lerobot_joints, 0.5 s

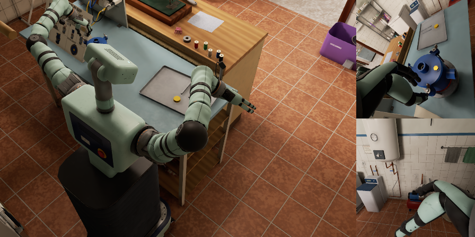R joints 24 147 7 130 -118 105 -50, 370 -391 480, 68 -20 -71, -26 -96 2, 81, tips 13 -10 103, 18 89 104, 3 90 105. L joints 27 98 -19 63 153 -96 -35, 408 611 271, -9 9 -99, -75 64 12, 26, tips 13 -20 105, 20 -59 106, 6 -58 105. Torso joints 270. Base. Camera -447 -715 1438, 49 38 -79, 63 -78 1
{"right_j1.pos": 23.9, "right_j2.pos": 146.6, "right_j3.pos": 6.6, "right_j4.pos": 129.7, "right_j5.pos": -118.5, "right_j6.pos": 104.8, "right_j7.pos": -50.3, "right_grip.pos": 100, "right_thumb_x.pos": 12.6, "right_thumb_y.pos": -10.3, "right_thumb_z.pos": 103.3, "right_index_x.pos": 17.8, "right_index_y.pos": 89.0, "right_index_z.pos": 104.3, "right_middle_x.pos": 3.4, "right_middle_y.pos": 89.7, "right_middle_z.pos": 105.3, "left_j1.pos": 26.6, "left_j2.pos": 98.1, "left_j3.pos": -19.1, "left_j4.pos": 62.9, "left_j5.pos": 152.7, "left_j6.pos": -96.1, "left_j7.pos": -34.6, "left_grip.pos": 32, "left_thumb_x.pos": 13.2, "left_thumb_y.pos": -20.2, "left_thumb_z.pos": 104.8, "left_index_x.pos": 19.7, "left_index_y.pos": -58.9, "left_index_z.pos": 105.6, "left_middle_x.pos": 5.9, "left_middle_y.pos": -58.3, "left_middle_z.pos": 105.0, "t1.pos": 269.8, "forward.pos": 0.0, "left.pos": 0.0, "turn_left.pos": 0.0}

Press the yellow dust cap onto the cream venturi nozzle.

{"right_j1.pos": 23.6, "right_j2.pos": 146.7, "right_j3.pos": 6.8, "right_j4.pos": 129.6, "right_j5.pos": -118.4, "right_j6.pos": 104.8, "right_j7.pos": -50.2, "right_grip.pos": 100, "right_thumb_x.pos": 12.6, "right_thumb_y.pos": -10.3, "right_thumb_z.pos": 103.3, "right_index_x.pos": 17.8, "right_index_y.pos": 89.0, "right_index_z.pos": 104.3, "right_middle_x.pos": 3.4, "right_middle_y.pos": 89.6, "right_middle_z.pos": 105.3, "left_j1.pos": 11.8, "left_j2.pos": 111.9, "left_j3.pos": -14.0, "left_j4.pos": 87.6, "left_j5.pos": 145.5, "left_j6.pos": -57.9, "left_j7.pos": -36.8, "left_grip.pos": 59, "left_thumb_x.pos": 13.1, "left_thumb_y.pos": -8.9, "left_thumb_z.pos": 104.8, "left_index_x.pos": 19.7, "left_index_y.pos": -69.2, "left_index_z.pos": 105.6, "left_middle_x.pos": 5.7, "left_middle_y.pos": -69.7, "left_middle_z.pos": 105.0, "t1.pos": 269.9, "forward.pos": 0.0, "left.pos": 0.0, "turn_left.pos": 0.0}
